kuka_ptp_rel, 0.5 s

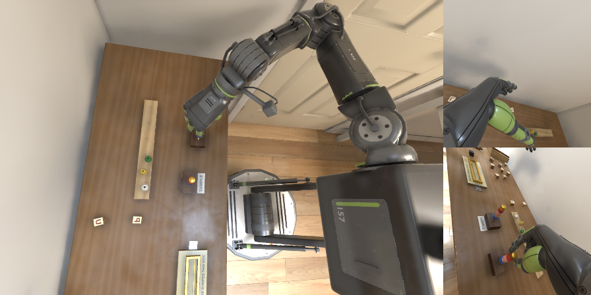R joints 37 79 -29 124 87 -64 -1, 405 -284 108, 1 0 -100, 77 64 0, 0, tips 5 38 124, 26 55 126, 7 45 70, -9 41 62, -22 41 56. L joints 52 25 -14 92 70 -74 68, 591 108 259, -1 -95 -30, -97 -7 24, 96, tips 15 12 123, 21 -106 124, 4 -106 125, -13 -107 122, -28 -104 102. Torso joints 355. Camera 480 -100 662, -22 -22 -95, -98 5 21

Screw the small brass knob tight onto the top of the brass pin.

R: GRIP(0.6)
R: SET_thumb({thumb_x 4.7, thumb_y -2.5, thumb_z 0.1})
R: SET_index({index_x -4.9, index_y 3.0, index_z 0.1})
